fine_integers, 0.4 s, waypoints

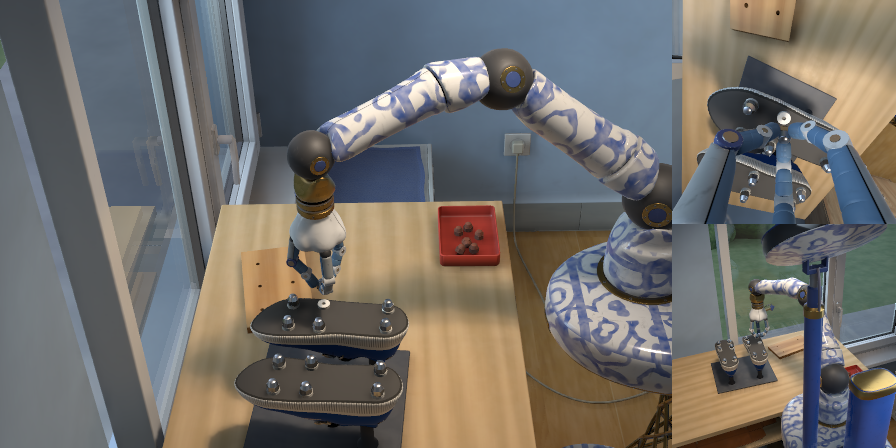R 617 101 209, 0 0 -100, -99 17 0, 12, tips 0 -14 146, 11 8 146, -13 7 146. Base. Camera 473 1354 1278, 7 -80 -60, -100 -5 -6
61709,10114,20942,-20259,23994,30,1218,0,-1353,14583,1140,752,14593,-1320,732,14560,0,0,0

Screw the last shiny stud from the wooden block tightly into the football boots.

61590,10069,19424,-20183,24035,15,24,0,-225,14008,-315,-88,13766,149,-103,13675,6,-6,-2
